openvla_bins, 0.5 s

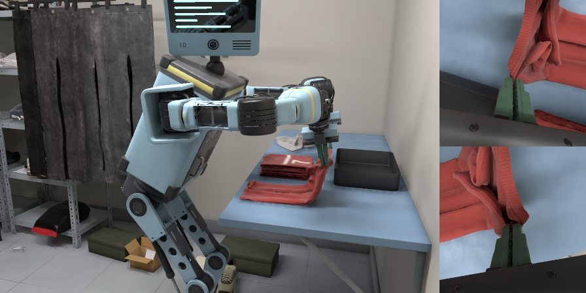R 347 49 1346, 23 91 34, 93 -11 -34, 3. L 395 -1 1477, 13 99 2, -95 12 29, 3. Base. Camera 1361, 0 -97 -25

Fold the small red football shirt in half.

91 115 137 121 138 107 0 87 115 137 122 130 104 5 128 128 128
